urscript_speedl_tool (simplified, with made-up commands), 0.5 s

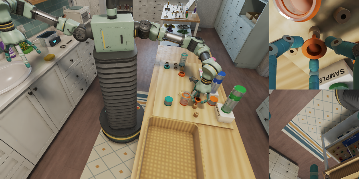R -580 387 663, 0 100 0, 99 0 12, 142, tips 0 -82 147, 71 41 147, -71 41 147. L 414 682 638, 0 100 0, 32 0 95, 41, tips 0 29 146, 24 -14 146, -25 -14 146. Base. Camera 780, 0 68 73, 100 0 0

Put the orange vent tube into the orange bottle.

right: speedl(in_tool([0.000, 0.000, 0.000, 0.00, 0.00, 0.00]), a=5)
right: rq_move(0)
right: set_thumb([0.000, 0.000, 0.000])
right: set_index([0.000, 0.000, 0.000])
right: set_middle([0.000, 0.000, 0.000])
left: speedl(in_tool([0.000, 0.001, -0.045, 0.00, 0.00, 0.00]), a=5)
left: rq_move(212)
left: set_thumb([0.000, 0.000, 0.000])
left: set_index([0.000, 0.000, 0.000])
left: set_middle([0.000, 0.000, 0.000])
set_base([0.000, 0.000, 0.000])
